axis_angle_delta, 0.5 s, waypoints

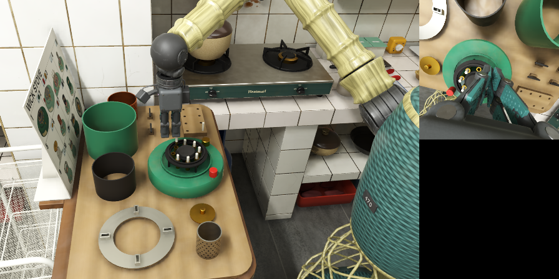R 687 -245 149, -1 0 -100, 0 -100 0, 5. Camera 756 587 800, -16 -76 -63, -98 16 6

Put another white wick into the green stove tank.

position: 0.0 0.1 -0.3; rotation: 0.36 -0.93 -0.13 0.2; gripper: 0.0
